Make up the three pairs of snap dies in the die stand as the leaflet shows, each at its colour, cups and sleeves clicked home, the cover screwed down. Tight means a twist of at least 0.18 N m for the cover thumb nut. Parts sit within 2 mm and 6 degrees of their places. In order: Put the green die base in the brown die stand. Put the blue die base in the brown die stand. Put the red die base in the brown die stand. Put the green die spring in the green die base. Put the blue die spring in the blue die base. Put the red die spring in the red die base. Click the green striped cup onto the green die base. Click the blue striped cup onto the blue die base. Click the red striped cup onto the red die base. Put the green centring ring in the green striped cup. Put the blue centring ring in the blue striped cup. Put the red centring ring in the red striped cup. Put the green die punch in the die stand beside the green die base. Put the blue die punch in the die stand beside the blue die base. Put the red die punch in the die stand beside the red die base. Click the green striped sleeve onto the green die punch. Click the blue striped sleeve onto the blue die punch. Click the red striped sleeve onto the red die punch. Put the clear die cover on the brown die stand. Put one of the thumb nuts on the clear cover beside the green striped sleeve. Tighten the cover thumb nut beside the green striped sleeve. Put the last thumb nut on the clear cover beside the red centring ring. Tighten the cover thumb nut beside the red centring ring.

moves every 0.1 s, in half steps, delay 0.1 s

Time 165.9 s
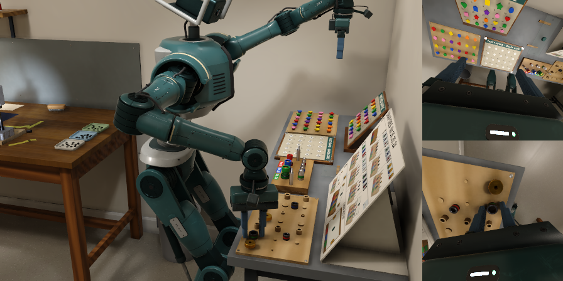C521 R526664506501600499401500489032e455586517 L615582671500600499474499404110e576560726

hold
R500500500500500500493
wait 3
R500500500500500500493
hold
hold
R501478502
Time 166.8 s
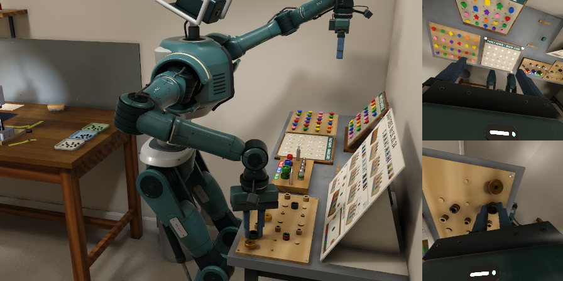C521 R526664506501600499401501489022e455586517 L615582671500600499474499404110e576560726

R504454509
R518438534
R532434558
R542440576
R546452585
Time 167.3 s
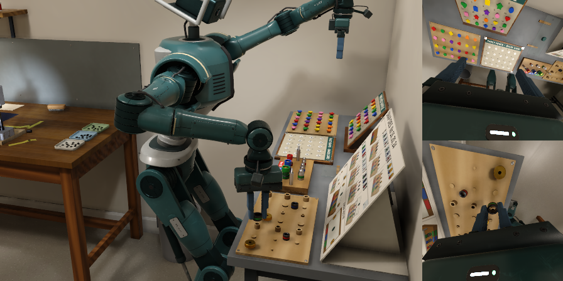C521 R530652513501600499401501490022e455586517 L615581671500600499474499404110e576560726

R548464591
R549472592503500501500e572510490 Le500498500
R552478595
R554480595
R550488596
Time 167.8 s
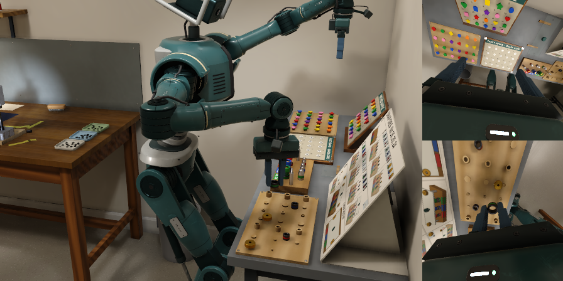C521 R544642537501600499401501490022e472589514 L615581671500600499474499404110e576560726

R552490595500498500500
R552496595
R552500595500500500500
R552508595e598508533
R549514594e595508541
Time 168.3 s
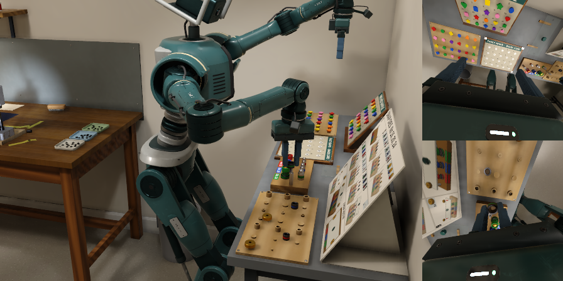C521 R559640563500600499401500489022e499593517 L615582671500600499474499404110e576560726

R543524579e577512540
R533532560e554514532
R519532535
R508528514
R502516504
